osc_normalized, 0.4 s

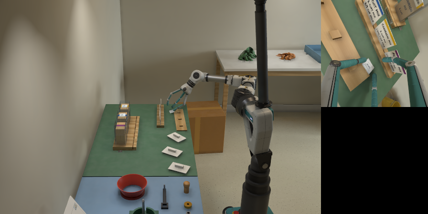R 392 -700 44, 64 2 -77, 39 -87 30, 55, tips 0 -34 199, 29 17 199, -30 17 199. Base. Camera 808 1618 1156, -13 -89 -43, -99 14 0

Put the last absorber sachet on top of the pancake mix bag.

[0.024, 0.003, -0.058, 0.000, 0.000, 0.000, 0.36, 0.000, 0.000, 0.000, 0.000, 0.000, 0.000, 0.000, 0.000, 0.000, 0.000, 0.000, 0.000]
